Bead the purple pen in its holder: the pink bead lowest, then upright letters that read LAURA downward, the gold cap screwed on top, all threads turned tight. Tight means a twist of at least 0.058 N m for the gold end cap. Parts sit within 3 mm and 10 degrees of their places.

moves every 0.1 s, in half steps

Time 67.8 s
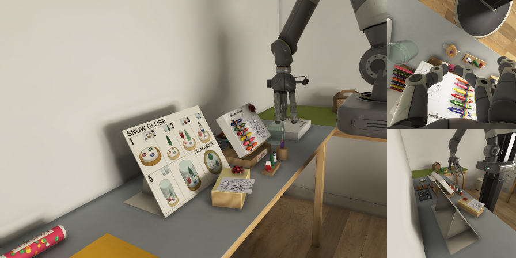C516 R594581570500600500485500401011t500481676i530608669m500516678r470608669e627436517

hold
R500482500
R499464504
R495456521
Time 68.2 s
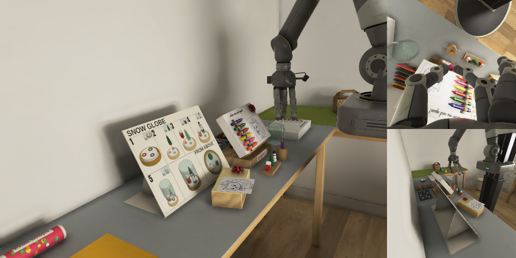C516 R594576571500600500485500401011t500481676i530608669m500516678r470608669e629435515

R488458541
R483468559
R482478563e478512524
R486484554
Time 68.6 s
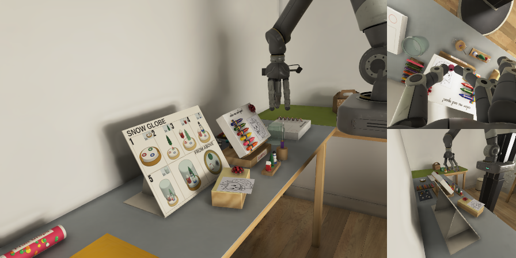C516 R590570583500600500485500401011t500481676i530608669m500516678r470608669e627436517

R489488539
R494494523
hold
R500500500
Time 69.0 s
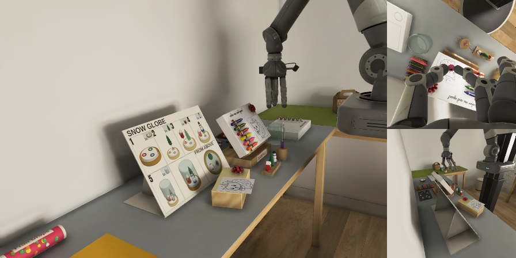C516 R589569587500600500485500401011t500481676i530608669m500516678r470608669e625437520

hold
R502498497
R504498483
R508498469
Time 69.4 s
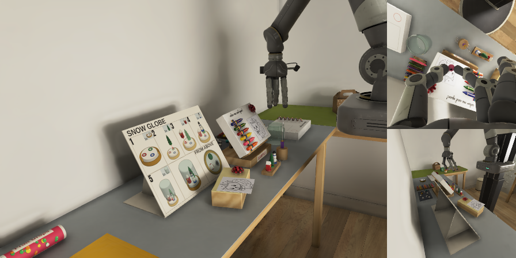C516 R590568585500600500485500401011t500481676i530608669m500516678r470608669e626436519

R513498450
R519500440
R519510440
R514520446
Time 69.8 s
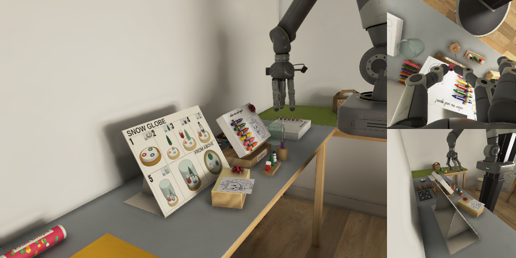C516 R594570572500600500485500401011t500481676i530608669m500516678r470608669e631433511

R508530469
R503532490
R500522500
hold
